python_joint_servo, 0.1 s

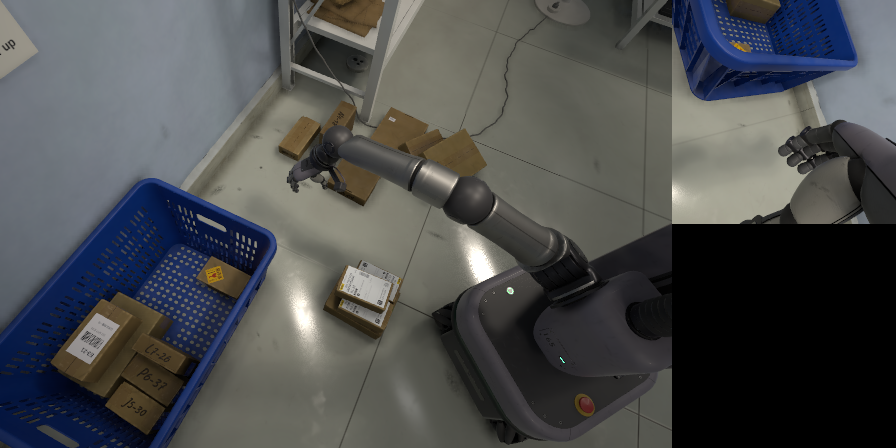R joints 127 31 -51 52 41 -53 -45, 465 -593 319, -24 1 -97, 89 -40 -22, 64, tips 12 1 105, 18 77 105, 3 77 106, -10 78 103. Torso joints 71. Base. Camera 674 -138 1104, -26 -37 -89, -91 40 10
arm.servo_j([2.209, 0.541, -0.898, 0.900, 0.712, -0.932, -0.787])
arm.gripper.move(0.064)
arm.move_thumb(0.012, 0.001, 0.105)
arm.move_index(0.018, 0.077, 0.105)
arm.move_middle(0.003, 0.077, 0.106)
arm.move_ring(-0.010, 0.078, 0.103)
torso.move(0.071)
base.move(0.000, 0.000, 0.000)

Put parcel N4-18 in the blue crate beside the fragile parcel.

arm.servo_j([2.206, 0.545, -0.897, 0.897, 0.712, -0.934, -0.787])
arm.move_thumb(0.013, 0.000, 0.105)
arm.move_middle(0.003, 0.078, 0.106)
arm.move_ring(-0.010, 0.079, 0.102)
base.move(0.000, -0.035, -0.037)
